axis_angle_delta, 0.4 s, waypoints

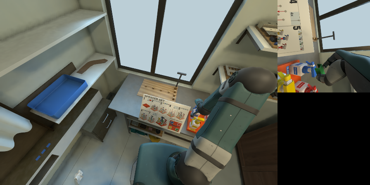R 525 -233 281, 11 -55 -83, 98 21 0, 7, tips 16 31 124, 16 61 125, 6 45 62. Base. Camera 14 187 1028, 60 11 -79, 19 -98 0

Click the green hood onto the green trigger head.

position: -7.2 -12.9 -3.6; rotation: -0.01 -0.02 -1.00 16.1; gripper: 0.0; thumb: 0.2 1.7 -0.6; index: 0.3 -1.6 -0.6; middle: 0.0 0.0 0.0
base: 0.0 0.0 0.0
